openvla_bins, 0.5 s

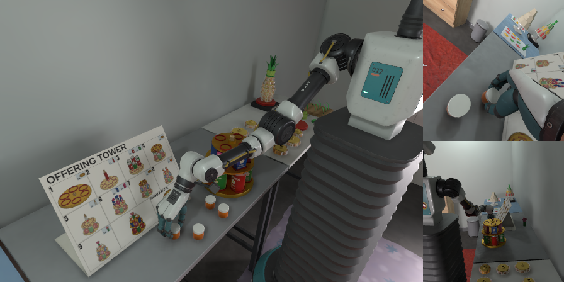R -121 284 871, -6 86 50, -63 36 -69, 32, tips 15 21 124, 24 69 125, 6 69 125, -10 40 66, -21 39 59. Base. Camera 721, 6 -86 -50

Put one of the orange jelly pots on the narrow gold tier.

129 125 128 128 127 127 41 129 133 127 127 127 127 128 127 128 128 128 126 129 128 126 128 128 128
